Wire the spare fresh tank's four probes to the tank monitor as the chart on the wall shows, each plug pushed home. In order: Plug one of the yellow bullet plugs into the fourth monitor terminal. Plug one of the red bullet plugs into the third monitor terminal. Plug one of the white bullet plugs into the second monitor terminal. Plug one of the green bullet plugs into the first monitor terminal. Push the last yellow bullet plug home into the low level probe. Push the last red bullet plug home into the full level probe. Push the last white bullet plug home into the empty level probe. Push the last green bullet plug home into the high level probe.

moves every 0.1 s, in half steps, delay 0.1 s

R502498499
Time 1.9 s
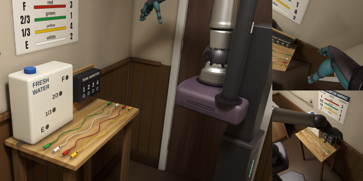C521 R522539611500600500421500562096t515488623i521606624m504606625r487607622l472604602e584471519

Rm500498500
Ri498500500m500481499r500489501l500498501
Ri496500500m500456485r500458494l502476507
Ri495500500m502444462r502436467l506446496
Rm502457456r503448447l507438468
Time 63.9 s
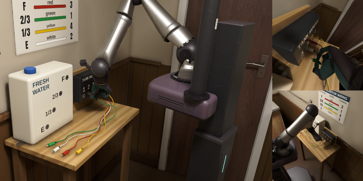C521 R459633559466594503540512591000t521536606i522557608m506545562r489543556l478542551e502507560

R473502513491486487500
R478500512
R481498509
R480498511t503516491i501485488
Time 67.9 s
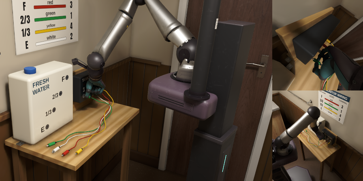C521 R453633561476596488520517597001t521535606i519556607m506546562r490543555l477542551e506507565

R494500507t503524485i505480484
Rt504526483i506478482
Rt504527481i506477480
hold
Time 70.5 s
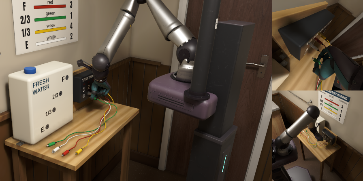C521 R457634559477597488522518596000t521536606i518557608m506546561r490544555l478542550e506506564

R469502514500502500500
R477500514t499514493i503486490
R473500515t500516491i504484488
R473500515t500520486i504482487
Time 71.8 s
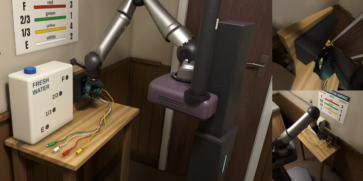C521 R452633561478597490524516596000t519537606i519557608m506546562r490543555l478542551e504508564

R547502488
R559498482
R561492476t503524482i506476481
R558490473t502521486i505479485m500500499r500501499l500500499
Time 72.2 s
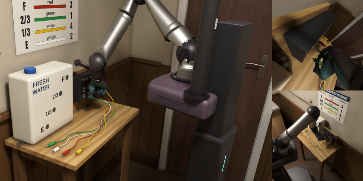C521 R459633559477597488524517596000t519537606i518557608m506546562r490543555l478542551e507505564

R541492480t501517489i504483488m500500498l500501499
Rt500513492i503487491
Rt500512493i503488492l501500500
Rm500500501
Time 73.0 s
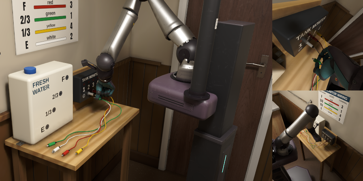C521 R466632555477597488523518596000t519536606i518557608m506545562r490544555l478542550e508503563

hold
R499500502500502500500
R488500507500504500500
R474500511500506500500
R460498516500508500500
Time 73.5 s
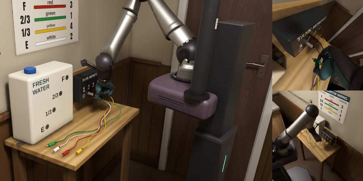C521 R463632556477597488525518595000t519536606i518557608m506545563r490543556l478541551e508503563

R458500517500510500500
R458498517502510501500
R462500516502508501500
R470498512
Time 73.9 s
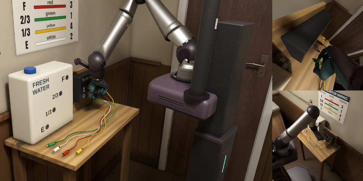C521 R456633559477597490531517594000t519536606i518557608m506545563r490543556l478541551e505506563

R476498512
R480498511
R483498510
hold
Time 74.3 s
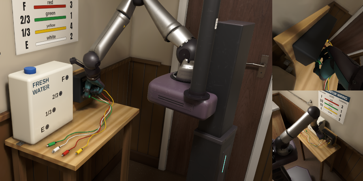C521 R452633561477597490531517593000t518536605i518558608m506545563r490543556l478541551e504508564

R493498504t502514492i503486491
Rt503517490i504483488
Rt504520488i505480486
Rt504522485i505478484
R496498501t505526481i506475480
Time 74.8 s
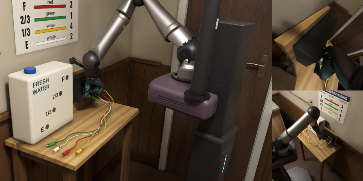C521 R452633561477597491531516593000t517537605i518558608m506545563r490543556l478541551e504508564

R502500501i506475479e504504507
R511498497500500500500
R521498493
R533498487498500499500t505525482i506475480
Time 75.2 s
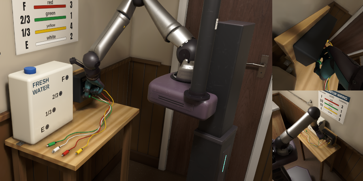C521 R453633561477597491531516594000t518537605i519558608m506545563r490543556l478541551e505508564

R547498480t504521486i505478484m500501499r499501499l501501500
R559498475t503518489i504481487m500501498r499501498l500501499
R566498473t502514492i503485490
R563498476t502511494i503487492r500500499
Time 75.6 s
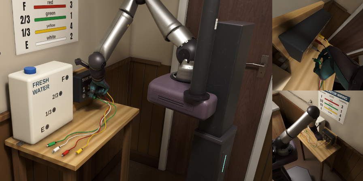C521 R461632557477597490531517593000t518537605i519558608m506546561r490544554l477542550e507505563

R542498485m500500501
hold
R507500498r500500501l501500501
hold
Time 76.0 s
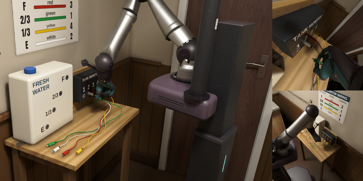C521 R466632555477597490531517593000t519536606i518557608m506546562r490544554l477542550e508503563

hold
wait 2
R488500505501504498500
R474502511501508496500
R458504517502514492500
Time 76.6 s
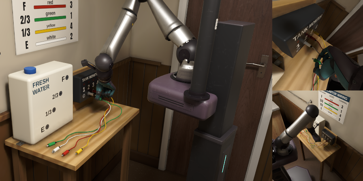C521 R465633555477597490533517593000t519536606i518557608m506546562r490544555l478542550e507505563

R453504520503514490500
R453502520503514490500
R455502518502512492500
R465502515501510496500
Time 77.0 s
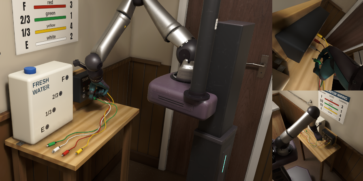C521 R458633558481598493540514591000t519536606i518557608m506546562r490544555l478542550e503508563

R474500511
R480498511
R483498510
R488498507
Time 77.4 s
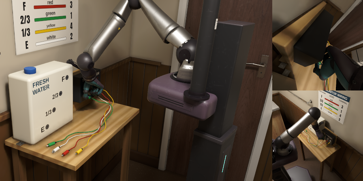C521 R452634560483598494544513589000t519536606i518557608m506546562r490544555l478542550e501512563

Rm500499501
Rt502515491i504485490
Rt502518489i504483488
Rt503521487i505480486
Rt504524483i506477482
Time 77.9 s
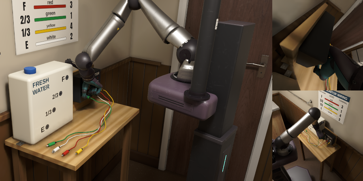C521 R451634561483598495544513589000t518537605i518557608m506545563r490544555l478542550e500512563

R492500506t504526481i506475480
R487498509
R483498510
R480498511
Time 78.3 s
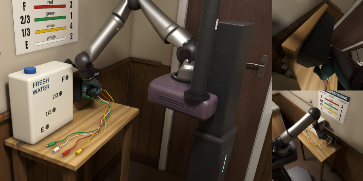C521 R450634561483598495544512589000t518537605i518558608m506545563r490544555l478542550e500513563

hold
R485500508
hold
hold
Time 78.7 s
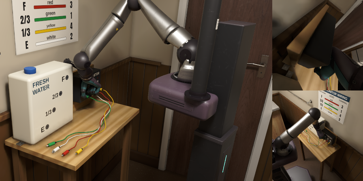C521 R450634562483598495545512589000t517538605i518558608m506545563r490544555l478542550e500513563

R495500505t504520487i505480486
R499500502t501507496i501492496
R501498502t500499500i500501500
R501494502498498499500t500497500i500503500
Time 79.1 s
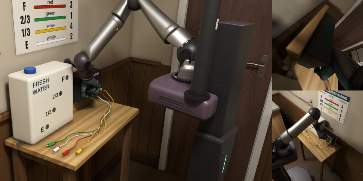C521 R450633562483598495544512589000t517537605i518558608m506545563r490544555l478542550e500513563

R503484503t500495501i499505500
R510476501t501493501i500506499m500499505r500498504l500500503
R529472492t501495501m500498507r500499503l500498503
R551474481i500502500m500498508r500498507l501498504
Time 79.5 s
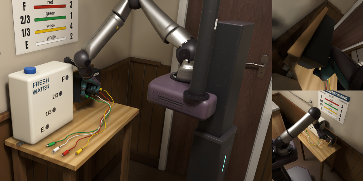C521 R451630562483598494544513589009t517530606i518565607m506543567r490542558l478542553e502510563

R575480469m500500506r500499503l501497505
R590486463i500499500m500501504r500497504
R592492462i500499500m500501503r500498503l500500503
R585494466r500499503l500500502
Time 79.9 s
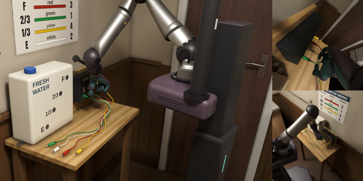C521 R464628556483598494544513589009t518530606i518565608m506543573r490539563l478539557e507503561

R558496477
Rr500501502l501500501
Rl501500501
hold
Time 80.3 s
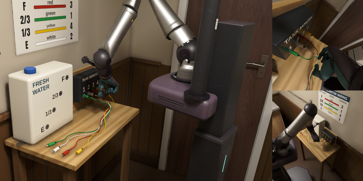C521 R471627553483598494544513589009t518530606i518564608m506543574r490540566l479539559e509501560

hold
R506498493499490502500t499489501i498512500
R508496486500478506500t498487502i498513500
R510496474502466509500
R507498462501460511500t499495499
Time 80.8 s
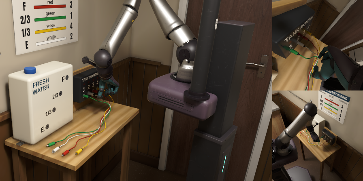C521 R472627552483598493539513591022t517521607i516573608m506544574r490540566l479539559e510500560

R502504449501456511500
R499506437499456512500
R495510424499456512500
R491512416501456513500
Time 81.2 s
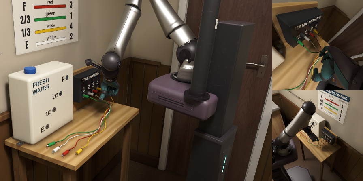C521 R472628544479597489515514598029t516517607i516577608m506544574r490540566l479539559e509498556

R485516406501456513500e454526472
R482518401501456513500
R480520396499456512500
R478522394499456512500
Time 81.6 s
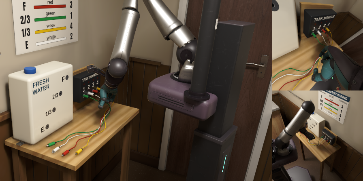C521 R469631526475595482485514598029t516517607i516577608m506544574r490540566l479539559e500503549

R479524392501456511500
R477526392501456511500
R476526393501456513500
R477528398501456513500
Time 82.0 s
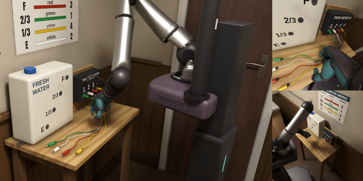C521 R464635507475594476459512590029t516517607i516577608m506544574r490540566l479539559e490511540

R479528405499456512500
R480528409499456512500
R481528420499456512500e469546470
R483528429501456513500
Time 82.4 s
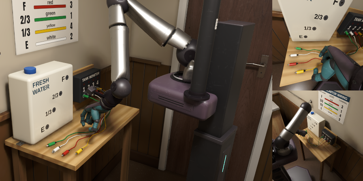C521 R461639493475592470439509578029t516517607i516577608m506544574r490540566l479539559e485517534

R485528442501456513500
R489528451501456513500
R493526467501460511500
R498522479500466508500
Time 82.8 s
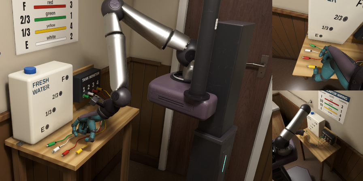C521 R458645480478591464418503557029t516517607i516577608m506544574r490540566l479539559e480525529

R501514490500478506500
R501506496499488504500
hold
hold
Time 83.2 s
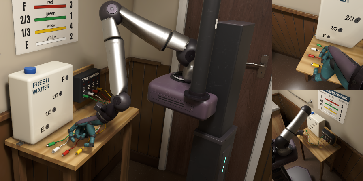C521 R457648478480590461411500546029t516517607i516577608m506544574r490540566l479539559e479527530

hold
R502516501500498500500t501505500i501494500
R503532503500494500500t502512500i502488500
R503542503500492500500i502488500
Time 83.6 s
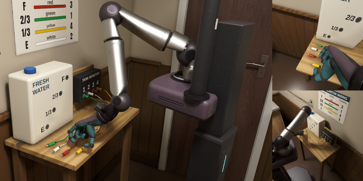C521 R457650478481590461411500545022t517521607i517572608m506544574r490540566l479539559e479530530

R503540503500490500500t501509500i501493500
R502530501i500495500
R502522501
R502512501t499496499i500496499
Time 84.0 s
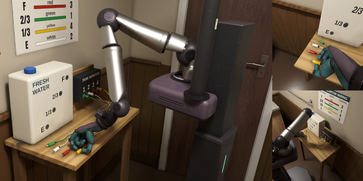C521 R457656478482590460409500541008t518530607i518563608m506544574r490540566l479539559e477535531

Rt500507496i502487494m500500498r500500498l500500498
R502502501t500502499i500498499m499500500r500500501l500499500
Rt501511496i501491496m500500498r500500498l500500499
Rt500500501i499506503m500500501r500500501l500500501
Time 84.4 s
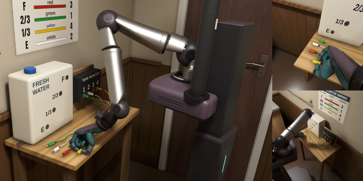C521 R457657478482590460409500541002t517533605i519557606m506543573r490540566l479539559e477536531

Rt500499502i499506503m500500501
Ri499507503
Rt500498502i499506502
hold
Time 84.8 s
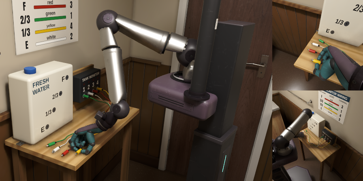C521 R457657479482590460409500541005t518533606i518562608m506543574r490540566l479539559e477536531

Rt500504501i500496501
Rt500505500i501495500
R504502499
R504502499t500500499i500498499
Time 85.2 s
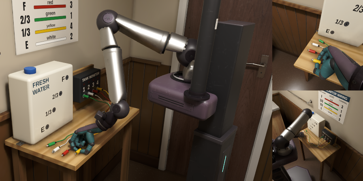C521 R457657479482590460409500541002t518536607i519560609m506543574r490540566l479539559e477536531

R502492501t501510493i502488492m500500498r500500498l500500499
R501464504500502500500t502520486i504479485m500500497r500500497l501500497
R500428508502506501500t504525481i506475481m500500497
R499398512506516502500t503521486i505479486m500500497r500500497
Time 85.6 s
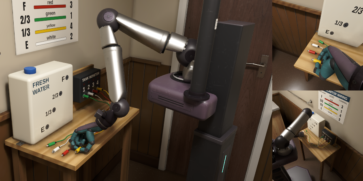C521 R457652479482590461409500542000t518537605i519558607m506543571r490540563l479539557e478531531

R496386513510528503500t502517489i503482489m500500497r500500497l501501498
R493388517513536504500t501513492i503486492m500500497l501500498
R493394519515542504500t501514491i503485491m500500497r500500497l500500498e548408464
R493400523517544505500t502517489i503482489m500500497l500500498e547420468
